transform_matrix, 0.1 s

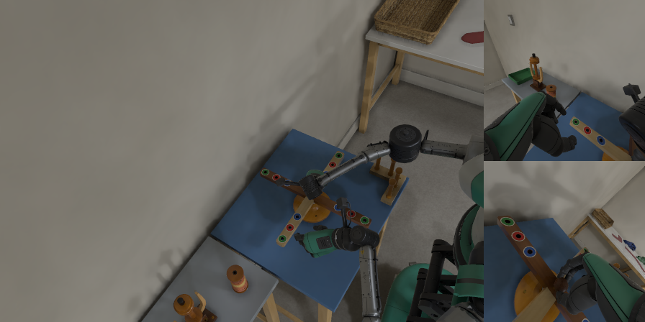R 597 -67 115, 0 0 -100, 18 -98 0, 20, tips 13 28 124, 26 63 125, 7 64 125, -10 43 56, -22 42 51. L 534 146 233, 45 -45 -77, -71 -71 0, 28, tips 16 -17 125, 16 -77 126, 7 -43 74, -10 -40 66, -21 -39 59. Base. Camera 314 674 1401, 36 -48 -80, -89 -43 -15
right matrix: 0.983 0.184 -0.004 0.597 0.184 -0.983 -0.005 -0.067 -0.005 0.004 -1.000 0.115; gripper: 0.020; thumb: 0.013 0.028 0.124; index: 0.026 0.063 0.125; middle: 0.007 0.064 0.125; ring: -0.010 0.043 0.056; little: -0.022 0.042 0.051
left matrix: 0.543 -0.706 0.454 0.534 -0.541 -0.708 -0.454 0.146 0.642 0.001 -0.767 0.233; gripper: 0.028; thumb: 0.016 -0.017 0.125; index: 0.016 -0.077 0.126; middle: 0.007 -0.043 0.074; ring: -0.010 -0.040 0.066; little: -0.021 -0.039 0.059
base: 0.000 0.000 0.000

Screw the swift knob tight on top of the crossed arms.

right matrix: 0.979 0.206 -0.010 0.597 0.206 -0.979 0.002 -0.064 -0.009 -0.004 -1.000 0.113; gripper: 0.006; thumb: 0.016 0.036 0.122; index: 0.024 0.058 0.124; middle: 0.006 0.058 0.123; little: -0.021 0.042 0.051
left matrix: 0.543 -0.706 0.454 0.534 -0.540 -0.708 -0.454 0.146 0.642 0.001 -0.766 0.233; middle: 0.006 -0.044 0.073; ring: -0.010 -0.040 0.065
